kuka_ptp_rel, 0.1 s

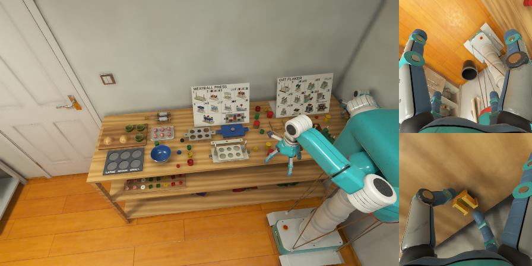R joints -53 13 78 71 53 -84 80, -326 -613 21, -1 1 -100, -100 3 1, 40, tips 0 -27 123, 95 0 110, 0 27 123, -96 0 108. L joints 110 13 -71 55 -75 100 -24, 467 -54 418, 0 0 -100, 0 -100 0, 126, tips 0 73 123, 73 0 123, 0 -73 123, -73 0 123. Torso joints 598. Base. Camera 847 427 1211, -3 -65 -76, -99 9 -4

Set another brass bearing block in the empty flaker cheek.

R: GRIP(31.2)
